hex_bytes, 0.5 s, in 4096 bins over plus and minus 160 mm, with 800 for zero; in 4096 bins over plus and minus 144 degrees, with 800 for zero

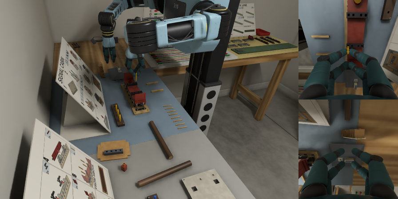R -204 488 1072, 1 100 0, -37 0 93, 15, tips 19 -16 131, 19 16 131, -19 15 131, -19 -16 131. L -51 476 908, 1 100 -2, -94 0 -34, 1, tips 19 8 131, 19 -9 131, -19 -5 131, -19 7 130. Base. Camera 588, 3 58 82, 100 -4 0

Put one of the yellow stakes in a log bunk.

800800800800800800DBD8008008008008008008008008008008008007E17FF89B80080B7FCFFF800800800800800800800800800800800800800800800
